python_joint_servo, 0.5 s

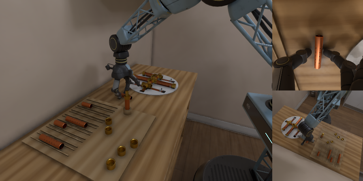R joints -25 47 -45 92 38 57 74, 783 -59 25, 0 -1 -100, -27 -96 1, 32, tips 0 -29 176, 30 124 157, 0 26 178, -30 124 157. Torso joints 327. Base. Camera 498 631 437, 25 -85 -47, -96 -29 1
arm.servo_j([-0.441, 0.828, -0.793, 1.602, 0.667, 0.995, 1.286])
arm.gripper.move(0.032)
arm.move_thumb(0.000, -0.029, 0.176)
arm.move_index(0.030, 0.124, 0.157)
arm.move_middle(0.000, 0.026, 0.178)
arm.move_ring(-0.030, 0.124, 0.157)
torso.move(0.327)
base.move(0.000, 0.000, 0.000)

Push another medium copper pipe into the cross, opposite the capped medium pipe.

arm.servo_j([-0.433, 0.829, -0.785, 1.606, 0.676, 0.988, 1.277])
arm.gripper.move(0.023)
arm.move_thumb(0.000, -0.025, 0.176)
arm.move_index(0.030, 0.125, 0.157)
arm.move_middle(0.000, 0.021, 0.178)
